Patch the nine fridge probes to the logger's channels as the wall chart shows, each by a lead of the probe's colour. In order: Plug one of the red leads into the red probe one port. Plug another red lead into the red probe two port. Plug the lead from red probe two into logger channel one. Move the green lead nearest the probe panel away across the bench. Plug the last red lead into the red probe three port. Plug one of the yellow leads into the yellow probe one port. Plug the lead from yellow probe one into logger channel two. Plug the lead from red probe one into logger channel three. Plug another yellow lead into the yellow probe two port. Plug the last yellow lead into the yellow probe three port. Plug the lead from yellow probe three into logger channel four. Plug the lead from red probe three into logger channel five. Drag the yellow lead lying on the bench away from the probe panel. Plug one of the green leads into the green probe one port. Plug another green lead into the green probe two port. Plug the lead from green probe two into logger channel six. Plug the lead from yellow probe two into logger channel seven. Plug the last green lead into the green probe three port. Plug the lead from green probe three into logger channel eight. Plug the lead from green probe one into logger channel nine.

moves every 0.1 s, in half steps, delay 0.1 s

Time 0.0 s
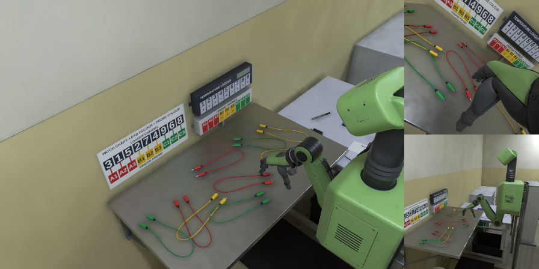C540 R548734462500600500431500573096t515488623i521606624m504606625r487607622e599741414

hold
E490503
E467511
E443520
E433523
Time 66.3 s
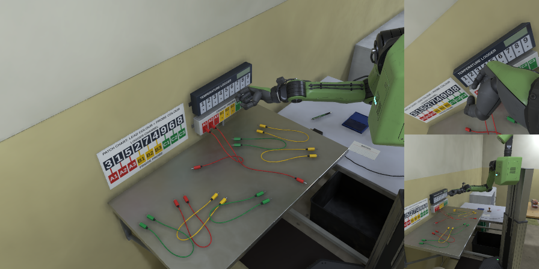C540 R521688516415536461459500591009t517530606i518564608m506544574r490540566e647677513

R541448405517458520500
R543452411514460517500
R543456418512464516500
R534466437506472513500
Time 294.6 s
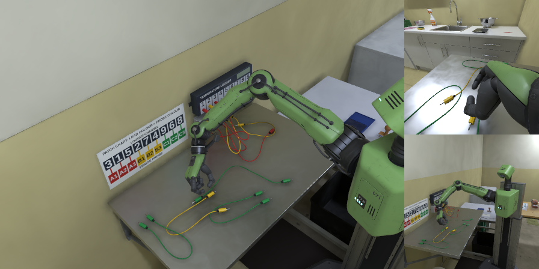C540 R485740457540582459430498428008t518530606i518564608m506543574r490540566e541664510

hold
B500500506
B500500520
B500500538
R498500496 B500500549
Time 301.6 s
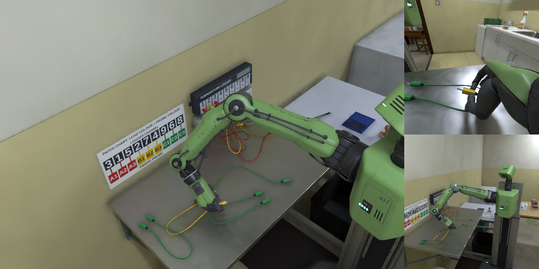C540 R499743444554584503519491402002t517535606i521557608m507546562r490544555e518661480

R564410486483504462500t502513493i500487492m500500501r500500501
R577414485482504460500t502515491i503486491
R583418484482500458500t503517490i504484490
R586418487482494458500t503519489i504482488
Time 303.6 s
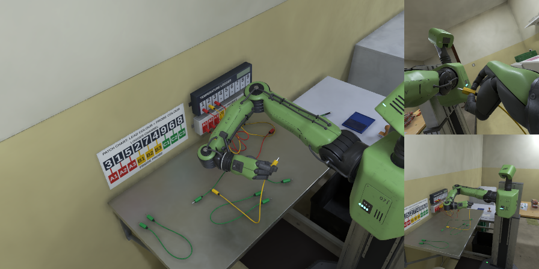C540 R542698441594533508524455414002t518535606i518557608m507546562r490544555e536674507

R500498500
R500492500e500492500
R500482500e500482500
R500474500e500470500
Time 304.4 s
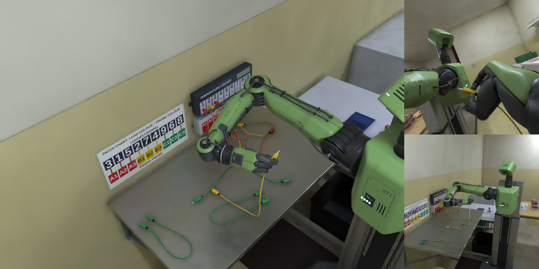C540 R542687441594533508523455414002t518535606i519557608m507546562r490544555e537665507

R500452500e502462502
R500454500e502460500
R500456500e500458500
R500456498e500458500
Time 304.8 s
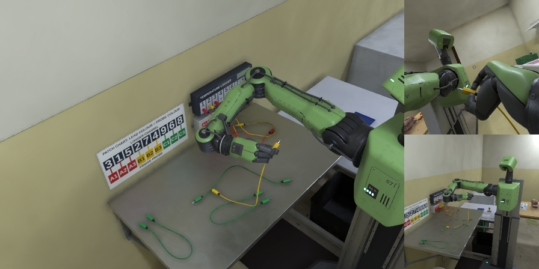C540 R542677441594533508524455414002t518535606i519557608m507546562r490544555e537657507

R502456498e500458500
R502458500e500456500
R500458500e500456500
R500458500e500456500
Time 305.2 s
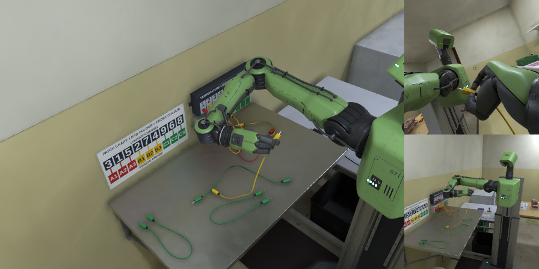C540 R542668441594533508524455414002t518535606i519557608m507546562r490544555e537648507

R500456500e500458500
R500458500e500456500
R500456500e500458500
R500458498e500456500
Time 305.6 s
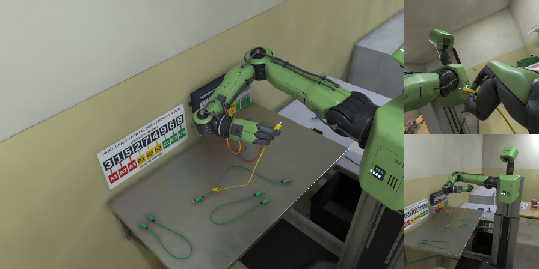C540 R542659441594533508523455414002t518535606i519557608m507546562r490544555e537639507

R500456498e500458500
R502458500e500456500
R502458500e500456500
R500458500e500456500
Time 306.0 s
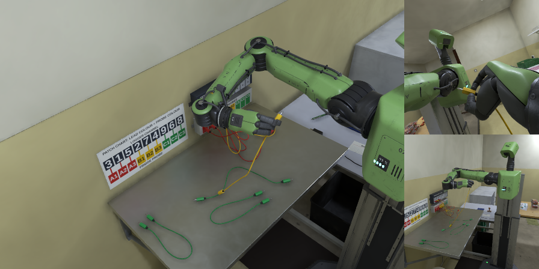C540 R542650441594533508524455414002t518535606i519557608m507546562r490544555e537630507

R500458498e500456500
R500456498e500458500
R500456500e500458500
R500458500e500458500
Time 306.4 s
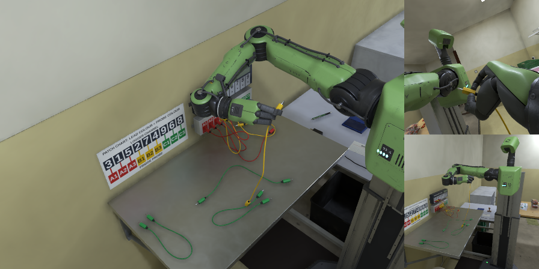C540 R542641441594533508523455414002t518535606i519557608m507546562r490544555e537621507

R500458500e500458500
R502458498e500458500
R502460498e500456500
R500464500e498452498
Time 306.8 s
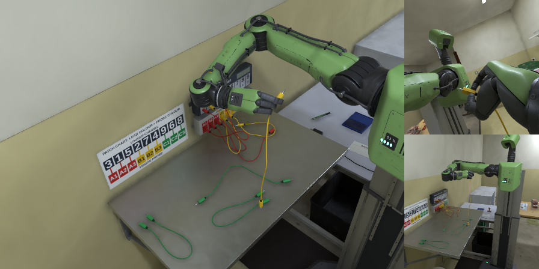C540 R543632441594533508524455414002t518535606i519557608m507546562r490544555e537612507

R500472500e495450495
R500480500e497464495
Re498484498
hold
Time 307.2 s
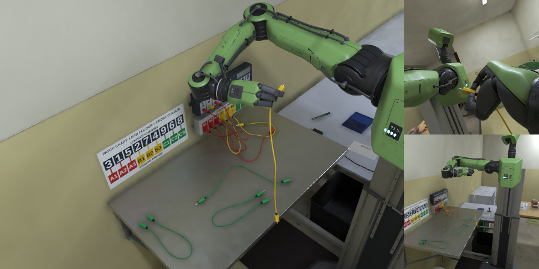C540 R542628441594533508523455414002t518535606i519557608m507546562r490544555e536604507

R500498500
hold
hold
hold
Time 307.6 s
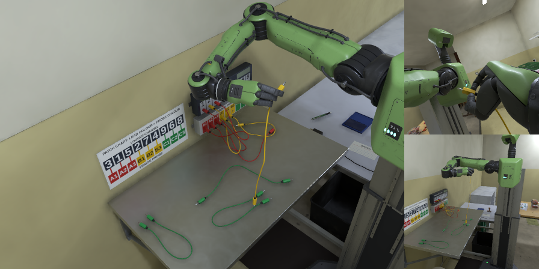C540 R542628441594533508523455414002t518535606i519557608m507546562r490544555e536604507

hold
hold
hold
B500500498
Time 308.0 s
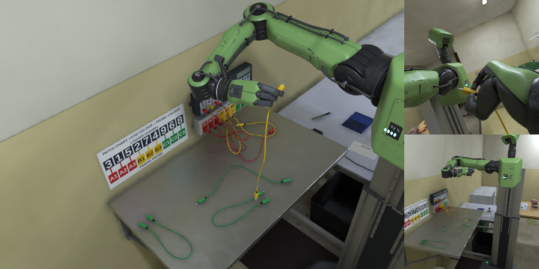C540 R542628441594533508523455414002t518535606i519557608m507546562r490544555e536604507

B500500492
B500500483
B500500473
B500500464
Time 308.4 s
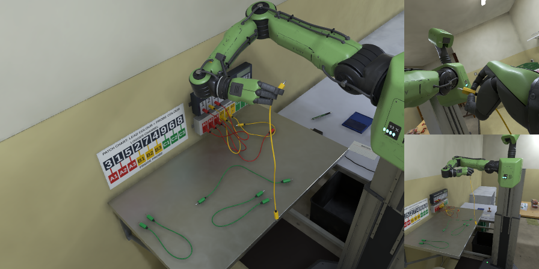C540 R543628445594533504520455413002t518535606i519557608m507546562r490544555e540604511

B500500456
B500500448
B500500441
B500500434
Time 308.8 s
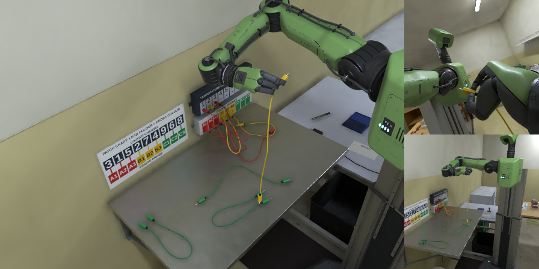C540 R548628457594533490507455411002t518535606i519557608m507546562r490544555e555604523

B500500429
B500500424
B500500420
R500500500 B500500418
